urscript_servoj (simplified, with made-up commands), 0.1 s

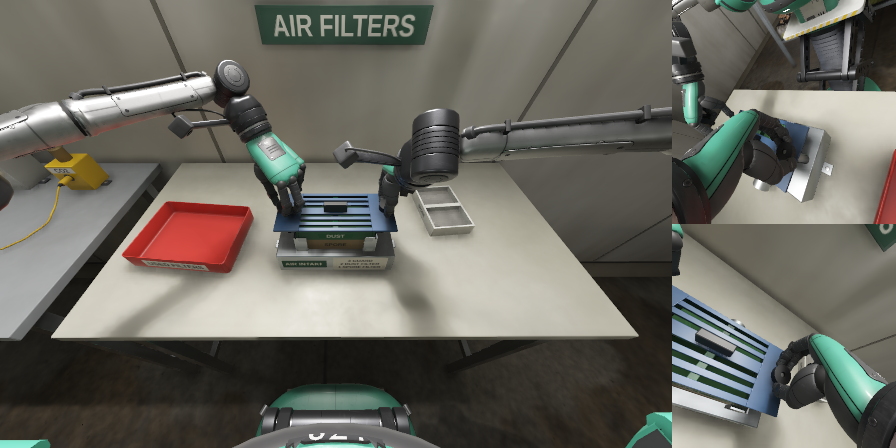R joints 119 46 -112 125 59 -74 91, 477 -108 942, 0 -1 -100, 100 -10 0, 23, tips 14 28 124, 24 66 125, 6 66 124, -9 40 58, -21 40 53. L joints 102 38 -96 81 130 -87 -90, 477 111 943, 0 2 -100, 66 75 1, 22, tips 16 -29 124, 24 -64 124, 6 -67 124, -10 -40 59, -21 -40 53. Torso joints 228. Base. Head 0 41. Camera 144 1 1274, 65 0 -76, 0 -100 0
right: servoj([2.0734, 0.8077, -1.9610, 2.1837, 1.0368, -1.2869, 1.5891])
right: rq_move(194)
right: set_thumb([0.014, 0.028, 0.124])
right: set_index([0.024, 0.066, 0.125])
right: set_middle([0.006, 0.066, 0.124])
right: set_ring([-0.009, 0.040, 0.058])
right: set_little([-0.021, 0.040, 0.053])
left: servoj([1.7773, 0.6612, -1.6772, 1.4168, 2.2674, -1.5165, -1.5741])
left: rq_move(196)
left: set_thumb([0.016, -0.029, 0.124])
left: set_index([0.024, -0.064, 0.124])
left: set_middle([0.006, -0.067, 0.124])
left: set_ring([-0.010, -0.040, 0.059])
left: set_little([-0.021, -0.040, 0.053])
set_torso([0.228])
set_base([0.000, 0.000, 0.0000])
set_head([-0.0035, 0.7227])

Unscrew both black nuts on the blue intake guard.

right: servoj([2.0705, 0.9609, -1.9746, 2.1724, 1.1351, -0.9538, 1.0042])
right: rq_move(233)
right: set_thumb([0.016, 0.043, 0.119])
right: set_index([0.023, 0.059, 0.123])
right: set_middle([0.006, 0.060, 0.122])
right: set_ring([-0.010, 0.041, 0.057])
right: set_little([-0.021, 0.041, 0.051])
left: servoj([1.8152, 0.8334, -1.7247, 1.6382, 2.2149, -1.1851, -1.1607])
left: rq_move(233)
left: set_thumb([0.016, -0.044, 0.119])
left: set_index([0.023, -0.061, 0.123])
left: set_middle([0.006, -0.060, 0.122])
left: set_ring([-0.010, -0.041, 0.057])
left: set_little([-0.021, -0.041, 0.052])
